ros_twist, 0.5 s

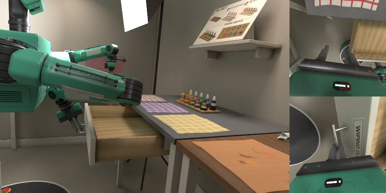R 295 -3 701, 45 -1 -89, 89 0 45, 10. L 500 375 920, 0 0 -100, -10 -99 0, 59. Base. Camera 281 -927 1040, 35 92 -17, 94 -34 8

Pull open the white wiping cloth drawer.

right_twist: {linear: {x: -0.023, y: -0.001, z: 0.000}, angular: {x: 0.00, y: 0.15, z: 0.01}}
right_gripper: {position: 0.008}
left_twist: {linear: {x: 0.000, y: 0.000, z: 0.000}, angular: {x: 0.00, y: 0.00, z: 0.00}}
left_gripper: {position: 0.059}
cmd_vel: {linear: {x: 0.000, y: 0.000}, angular: {z: 0.000}}
